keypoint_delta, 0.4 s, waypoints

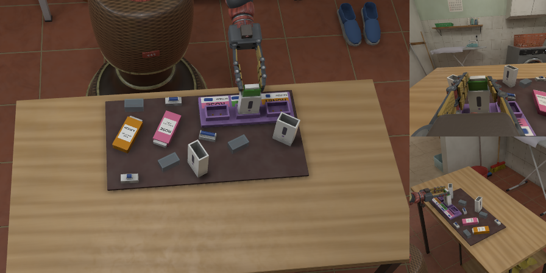R 187 1462 1037, 11 19 -97, -99 1 -11, 48. Camera 2442, 3 86 51, 100 -4 0

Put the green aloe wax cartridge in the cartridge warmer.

R500501500515501501485501498
